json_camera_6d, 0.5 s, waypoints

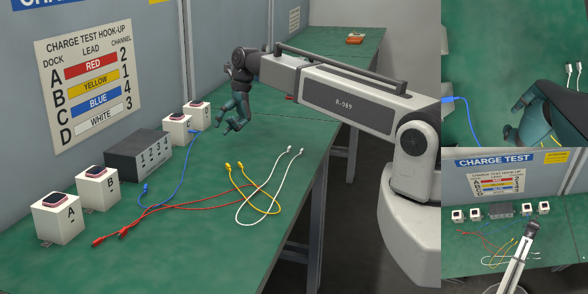R 5 -60 1405, -69 72 5, 64 57 51, 9, tips 15 28 122, 15 67 123, 7 36 86, -8 32 79, -18 32 71. Base. Camera 590, -3 -92 -40
{"arm": {"position": [0.005, -0.060, 1.405], "rotation": [-0.336, -0.382, 0.861, 0.644, 0.574, 0.506], "gripper": 0.009, "thumb": [0.015, 0.028, 0.122], "index": [0.015, 0.067, 0.123], "middle": [0.007, 0.036, 0.086], "ring": [-0.008, 0.032, 0.079], "little": [-0.018, 0.032, 0.071]}, "base": [0.000, 0.000, 0.000]}

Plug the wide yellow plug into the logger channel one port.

{"arm": {"position": [0.028, -0.014, 1.348], "rotation": [-0.256, -0.544, 0.799, 0.914, 0.134, 0.384], "gripper": 0.009, "thumb": [0.014, 0.027, 0.122], "index": [0.015, 0.068, 0.123], "middle": [0.006, 0.036, 0.086], "ring": [-0.008, 0.031, 0.077], "little": [-0.018, 0.032, 0.071]}, "base": [0.000, 0.000, 0.000]}
